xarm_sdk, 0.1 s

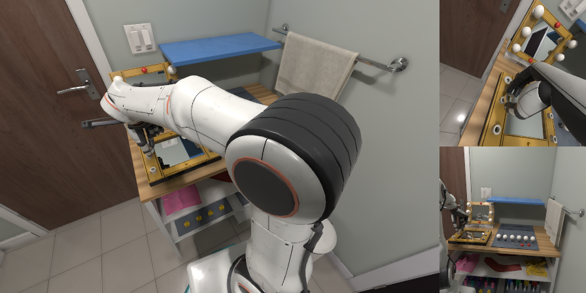R 574 228 87, -7 0 -100, 99 -8 -7, 26, tips 21 42 177, 34 89 178, 9 89 178, -14 61 79, -31 59 72. Base. Head -20 45. Camera 17 130 584, 67 -24 -71, -34 -94 0
arm.set_servo_cartesian([574.4, 228.0, 87.2, -176.2, 0.4, 85.7])
arm.set_gripper_position(160)
arm.move_thumb(20.7, 42.4, 176.9)
arm.move_index(34.0, 89.3, 177.6)
arm.move_middle(9.1, 89.2, 177.7)
arm.move_ring(-14.3, 60.8, 79.2)
arm.move_little(-31.0, 59.2, 72.0)
base.move(0.0, 0.0, 0.0)
head.move(-19.6, 44.9)

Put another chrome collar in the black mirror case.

arm.set_servo_cartesian([575.3, 234.8, 80.5, -171.6, 0.2, 85.7])
arm.set_gripper_position(68)
arm.move_thumb(21.0, 50.0, 175.3)
arm.move_index(33.1, 86.2, 176.7)
arm.move_middle(8.9, 84.6, 176.0)
arm.move_ring(-14.9, 60.7, 79.2)
arm.move_little(-30.2, 58.9, 72.9)
base.move(0.1, 0.0, 0.0)
head.move(-19.5, 44.9)
